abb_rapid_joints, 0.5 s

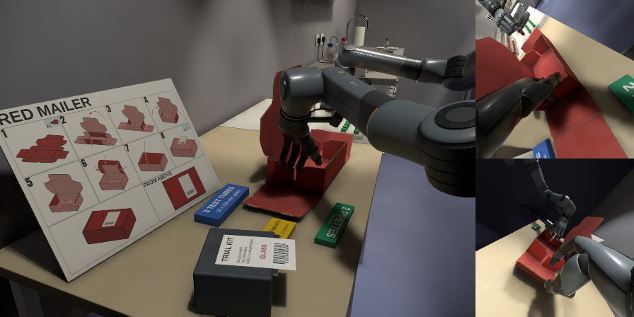R joints 25 53 -9 79 115 -88 -78, 549 -303 94, 4 40 -91, 6 91 40, 17, tips 16 23 124, 26 69 125, 6 44 74, -13 40 66. L joints 44 48 -49 105 69 -69 -35, 568 104 64, 19 23 -95, -7 97 22, 0, tips 66 -95 80, 27 -81 105, 6 -85 111, -16 -79 106. Torso joints 688. Base. Camera 354 868 404, 39 -85 -36, -91 -41 -1
T_ROB_R: MoveAbsJ [24.9,53.5,-8.8,78.6,114.7,-88.5,-78.2], vmax, fine, tool0;
T_ROB_R: g_MoveTo 16.6;
T_ROB_R: Set_thumb [16.2,23.2,123.8];
T_ROB_R: Set_index [25.5,69.0,124.9];
T_ROB_R: Set_middle [5.6,43.5,74.5];
T_ROB_R: Set_ring [-13.1,40.2,66.4];
T_ROB_L: MoveAbsJ [44.4,48.1,-49.3,105.3,68.8,-69.4,-35.1], vmax, fine, tool0;
T_ROB_L: g_MoveTo 0.0;
T_ROB_L: Set_thumb [66.4,-95.0,79.6];
T_ROB_L: Set_index [27.3,-81.3,104.5];
T_ROB_L: Set_middle [5.6,-85.5,111.2];
T_ROB_L: Set_ring [-15.8,-79.0,105.6];
Set_torso [687.7];
Set_base [0.0,0.0,0.0];

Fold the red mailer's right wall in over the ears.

T_ROB_R: MoveAbsJ [26.0,52.7,-9.6,76.2,114.3,-89.5,-79.1], vmax, fine, tool0;
T_ROB_R: g_MoveTo 16.1;
T_ROB_R: Set_thumb [16.3,23.3,123.8];
T_ROB_R: Set_index [25.1,68.9,125.0];
T_ROB_R: Set_middle [5.6,43.5,74.6];
T_ROB_R: Set_ring [-13.2,40.5,66.3];
T_ROB_L: MoveAbsJ [44.8,47.5,-50.5,103.8,67.8,-70.0,-34.8], vmax, fine, tool0;
T_ROB_L: Set_thumb [66.4,-94.9,79.7];
T_ROB_L: Set_index [27.3,-81.4,105.4];
T_ROB_L: Set_middle [5.6,-85.0,112.3];
T_ROB_L: Set_ring [-16.1,-79.1,105.6];
Set_base [0.1,0.0,0.0];
